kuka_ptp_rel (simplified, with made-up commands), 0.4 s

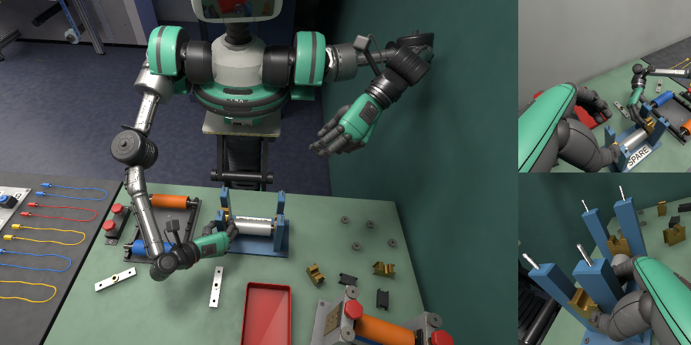R joints 66 15 -79 45 132 -99 -40, 396 -24 124, -86 2 -51, 2 100 0, 21, tips 15 30 124, 24 66 125, 7 66 125, -10 43 56, -22 41 51. L joints 60 103 -32 128 132 -61 25, 332 217 424, -16 -54 -82, -95 30 -1, 38, tips 15 -21 124, 24 -73 125, 6 -73 125, -10 -41 66, -22 -39 59. Torso joints 360. Base. Camera 775 98 849, -62 -3 -78, -6 100 1

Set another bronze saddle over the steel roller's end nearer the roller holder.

R: PTP_REL {A1 -0.76, A2 -1.83, A3 -0.10, A4 -3.50, A5 -0.84, A6 -0.50, A7 -2.03}
R: GRIP(6.1)
L: PTP_REL {A1 -0.03, A2 -0.04, A3 -0.01, A4 -0.05, A5 -0.02, A6 -0.02, A7 -0.02}
L: GRIP(37.6)
